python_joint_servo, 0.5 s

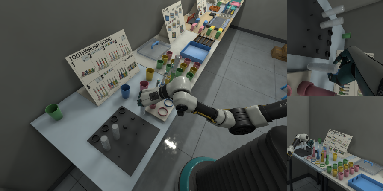R joints 33 1 85 -6 -68 -40, 637 -293 102, 26 -51 -82, 89 46 0, 18, tips 15 24 125, 15 71 126, 6 44 74, -10 40 66, -21 39 59. Torso joints 341. Base. Camera 656 128 643, -2 -65 -76, -100 -6 8
arm.servo_j([0.578, 0.023, 1.489, -0.113, -1.181, -0.700])
arm.gripper.move(0.018)
arm.move_thumb(0.015, 0.024, 0.125)
arm.move_index(0.015, 0.071, 0.126)
arm.move_middle(0.006, 0.044, 0.074)
arm.move_ring(-0.010, 0.040, 0.066)
arm.move_little(-0.021, 0.039, 0.059)
torso.move(0.341)
base.move(0.000, 0.000, 0.000)

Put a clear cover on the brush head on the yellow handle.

arm.gripper.move(0.000)
arm.move_thumb(0.016, 0.035, 0.123)
arm.move_index(0.016, 0.060, 0.123)
arm.move_middle(0.006, 0.044, 0.072)
arm.move_ring(-0.010, 0.040, 0.064)
arm.move_little(-0.021, 0.039, 0.057)
